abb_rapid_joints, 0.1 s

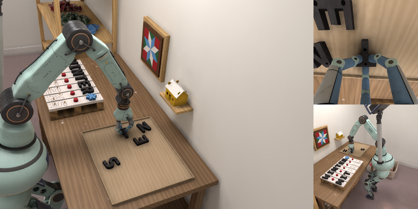R joints 1 29 113 1 29 -156, 432 -11 25, 0 0 -100, -90 44 0, 17, tips 0 -16 146, 14 7 145, -15 8 146. Torso joints 246. Base. Camera -56 -1130 1077, 42 70 -58, 89 -45 9
MoveAbsJ [1.5,29.1,112.5,1.1,29.1,-156.2], vmax, fine, tool0;
g_MoveTo 16.5;
Set_thumb [0.0,-16.0,145.6];
Set_index [13.8,6.6,145.1];
Set_middle [-15.3,8.3,146.1];
Set_torso [246.2];
Set_base [0.0,0.0,0.0];

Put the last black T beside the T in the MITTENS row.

MoveAbsJ [0.9,26.2,113.1,0.8,31.4,-154.3], vmax, fine, tool0;
g_MoveTo 1.8;
Set_thumb [0.0,-10.5,143.3];
Set_index [5.8,4.6,142.1];
Set_middle [-4.8,2.3,140.9];
Set_base [0.0,0.1,0.0];
